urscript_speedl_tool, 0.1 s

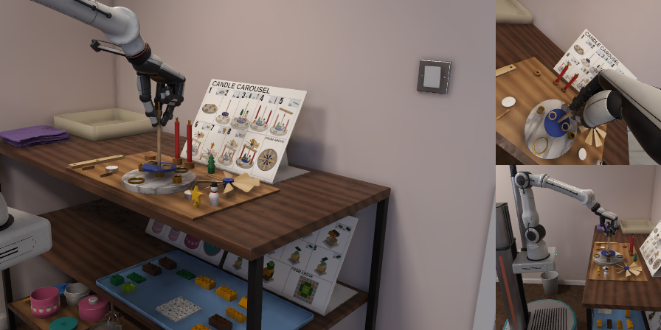R -244 261 1411, 2 100 4, 54 -5 84, 0, tips 21 55 176, 33 71 178, 9 76 178, -14 58 87, -30 57 78. Base. Camera 456, 1 27 96, 100 -3 0

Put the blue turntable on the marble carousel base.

speedl(in_tool([-0.001, -0.005, 0.024, 0.00, 0.00, 0.00]), a=5)
rq_move(255)
set_thumb([0.000, 0.000, 0.000])
set_index([0.000, 0.000, 0.000])
set_middle([0.000, 0.000, 0.000])
set_ring([0.000, 0.000, 0.000])
set_little([0.000, 0.000, 0.000])
set_base([0.000, 0.000, 0.00])
